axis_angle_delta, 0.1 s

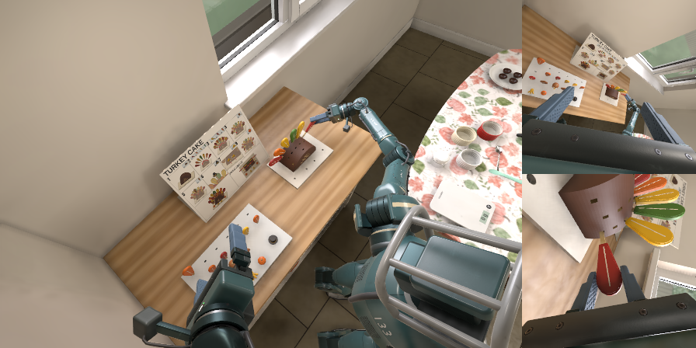R 207 -757 98, 93 4 -36, 32 38 87, 38. L 449 -24 651, 22 -74 -63, -51 -64 57, 110. Base. Camera 338 65 1114, 9 -47 -88, -100 -4 -8

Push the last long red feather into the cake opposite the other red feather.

right position: 0.4 0.4 -0.2; rotation: -0.58 0.38 0.72 0.1; gripper: 3.2
base: 0.0 0.0 0.0
